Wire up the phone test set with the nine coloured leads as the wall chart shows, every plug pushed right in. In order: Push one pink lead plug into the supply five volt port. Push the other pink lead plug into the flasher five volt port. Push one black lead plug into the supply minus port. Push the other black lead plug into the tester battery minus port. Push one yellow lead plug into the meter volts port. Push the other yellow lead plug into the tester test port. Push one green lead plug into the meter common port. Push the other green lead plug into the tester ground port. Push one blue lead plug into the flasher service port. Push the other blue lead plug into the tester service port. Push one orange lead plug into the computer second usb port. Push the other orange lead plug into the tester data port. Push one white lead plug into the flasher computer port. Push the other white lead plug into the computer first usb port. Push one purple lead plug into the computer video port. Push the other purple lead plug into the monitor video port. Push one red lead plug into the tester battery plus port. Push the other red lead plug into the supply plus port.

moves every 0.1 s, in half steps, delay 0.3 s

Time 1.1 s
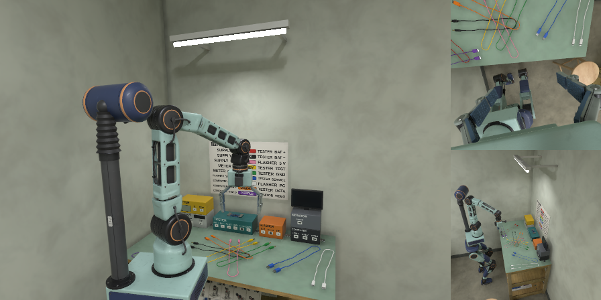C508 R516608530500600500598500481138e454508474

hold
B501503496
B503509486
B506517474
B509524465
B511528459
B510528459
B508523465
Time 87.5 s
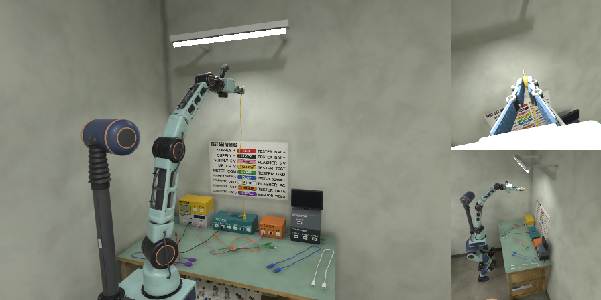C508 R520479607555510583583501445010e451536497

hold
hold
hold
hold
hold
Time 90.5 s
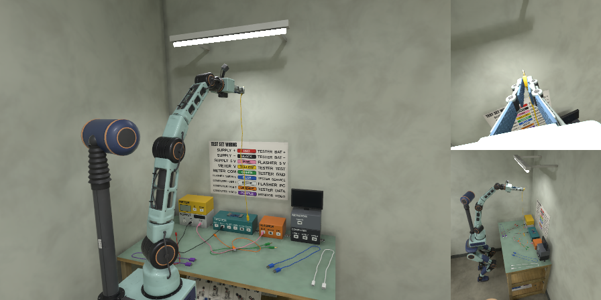C508 R520479607555510583583501445010e451536497

hold
hold
hold
hold
hold
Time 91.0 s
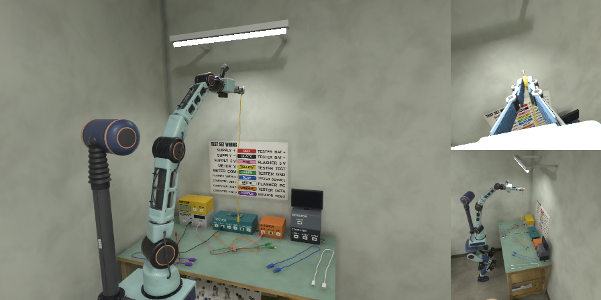C508 R520479607555510583583501445010e451536497

hold
hold
hold
hold
hold
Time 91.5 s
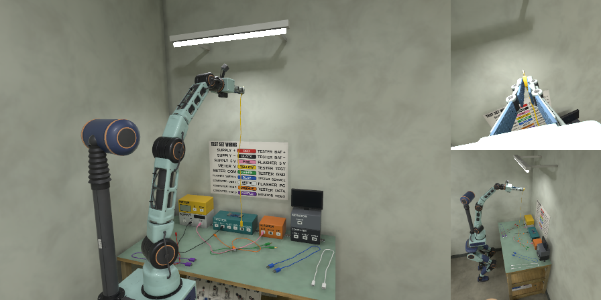C508 R520479607555510583583501445010e451536497

hold
hold
hold
hold
hold
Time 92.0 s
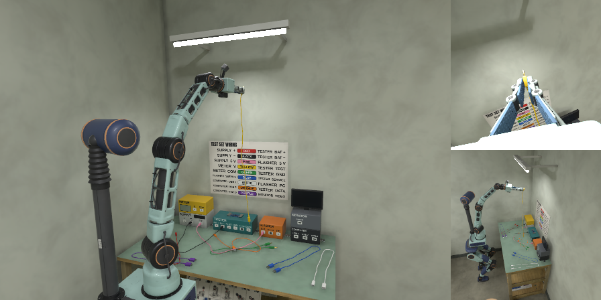C508 R520479607555510583583501445010e451536497

hold
hold
hold
R501500494
R502500486498502501500
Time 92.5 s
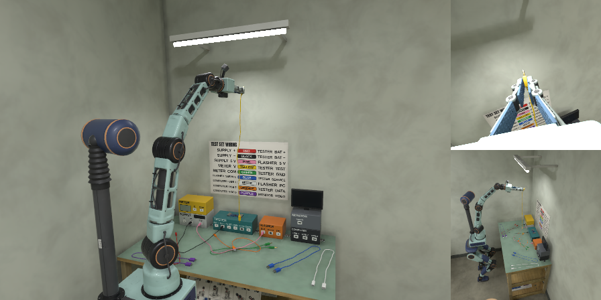C508 R520479607555510583583501445010e451536497

R504500476498504501500
R506502472497504502500
R506504472497504502500
R508504471497506502500
R507502469497506502500
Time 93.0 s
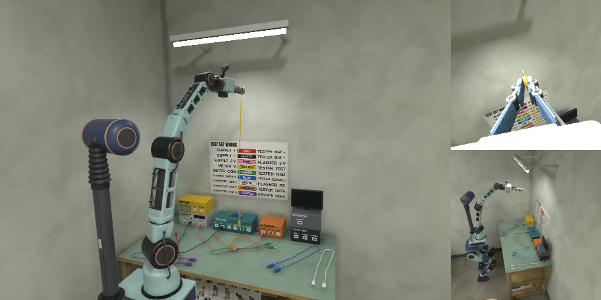C508 R520479605556511582583501444010e450535496

R507502469497504502500
R508502471497504502500
R505502471497506502500
R505502471497506502500
R508508471495506504500
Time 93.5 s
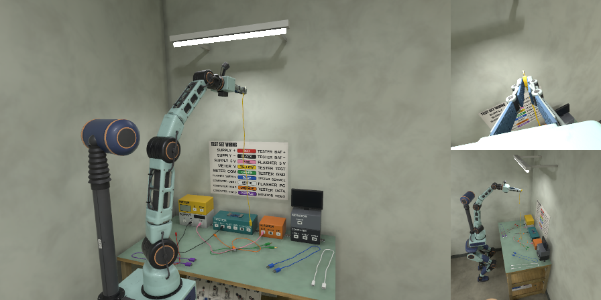C508 R522480597559515579580501440010e447535493

R508526471491504507500
R508548471484504512500
R508578471475506520500
R508602474468506527500
R508606481467504529500
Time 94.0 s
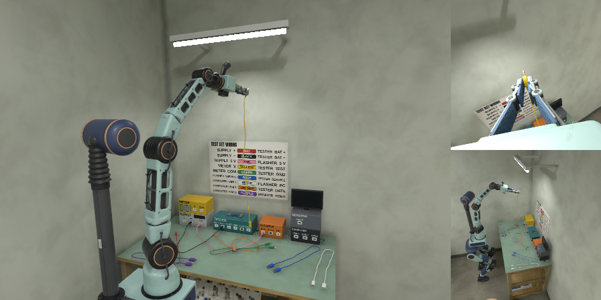C508 R524484588562522575577501436010e444534490

R506594485470502526500
R504568492479502519500
R500542497486500511500
R497526500491500507500
R501522502492500506500
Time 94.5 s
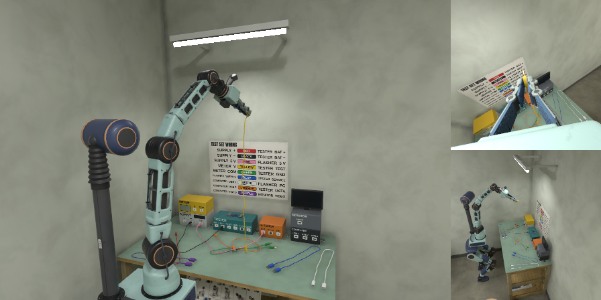C508 R526509583556554563575501433010e448535492

R501520502495500506500
R501520502495500506500
R500520500494500505500
R496522501492498506500
R482536499487496510500
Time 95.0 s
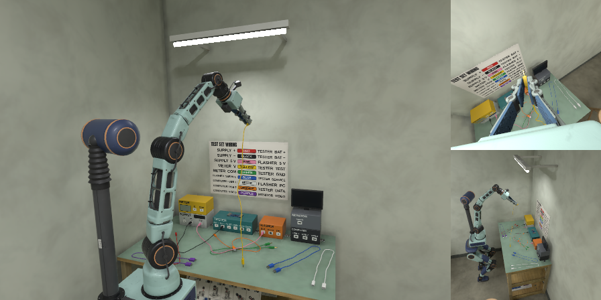C508 R526516582552562559574501433010e451535495

R464556495482494516500
R439576494475490520500
R424592493470486523500
R415602498468484525500
R414602501469484522500
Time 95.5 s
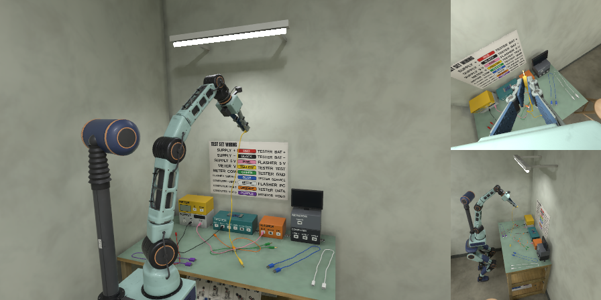C508 R522524582545572553576500435010e451535495

R411602509474482518500
R411600519478480514500
R411598529483478511500
R413598538488476507500
R414596546492476503500
